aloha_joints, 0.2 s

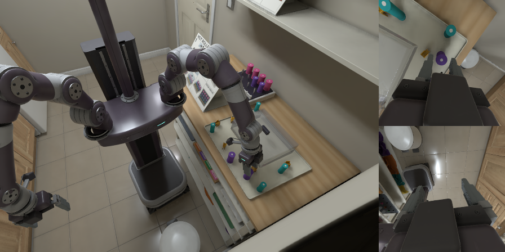R joints 43 14 19 106 0 40 -43, 323 -433 142, 0 0 -100, 0 -100 0, 94. L joints 14 27 28 85 0 23 0, 536 305 89, 29 7 -95, 24 -97 0, 42. Torso joints 719. Base. Camera 705 -101 840, -53 31 -79, 51 86 0
[0.240, 0.465, 0.491, 1.485, -0.003, 0.396, 0.006, 0.45, 0.751, 0.250, 0.332, 1.854, 0.000, 0.706, -0.751, 1.00, 0.719, 0.000, 0.000, 0.000]

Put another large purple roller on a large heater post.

[0.243, 0.478, 0.494, 1.478, 0.000, 0.388, 0.001, 0.45, 0.751, 0.250, 0.332, 1.854, 0.000, 0.706, -0.750, 1.00, 0.719, 0.000, 0.000, 0.000]
